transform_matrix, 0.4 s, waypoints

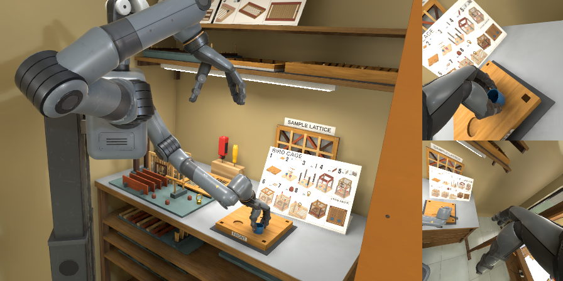R 301 -241 1441, 0 0 -100, 100 0 0, 96, tips 17 -13 122, 29 106 123, 6 107 125, -18 107 121. L 571 24 887, 1 0 -100, -89 -45 -1, 31, tips 17 -23 123, 26 -70 124, 6 -70 124, -14 -43 57. Camera 94 -1093 1588, 22 93 -29, 98 -21 6
right matrix: 0.000 1.000 0.000 0.301 1.000 0.000 0.000 -0.241 0.000 0.000 -1.000 1.441; gripper: 0.096; thumb: 0.017 -0.013 0.122; index: 0.029 0.106 0.123; middle: 0.006 0.107 0.125; ring: -0.018 0.107 0.121
left matrix: 0.450 -0.893 0.012 0.571 -0.893 -0.450 -0.001 0.024 0.006 -0.011 -1.000 0.887; gripper: 0.031; thumb: 0.017 -0.023 0.123; index: 0.026 -0.070 0.124; middle: 0.006 -0.070 0.124; ring: -0.014 -0.043 0.057

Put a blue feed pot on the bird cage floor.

right matrix: -0.004 1.000 0.000 0.301 1.000 0.004 0.000 -0.241 0.000 0.000 -1.000 1.441; index: 0.029 0.106 0.124
left matrix: 0.450 -0.893 0.012 0.572 -0.893 -0.450 0.000 0.026 0.006 -0.011 -1.000 0.885; gripper: 0.016; thumb: 0.021 -0.055 0.112; index: 0.025 -0.054 0.120; middle: 0.006 -0.054 0.118
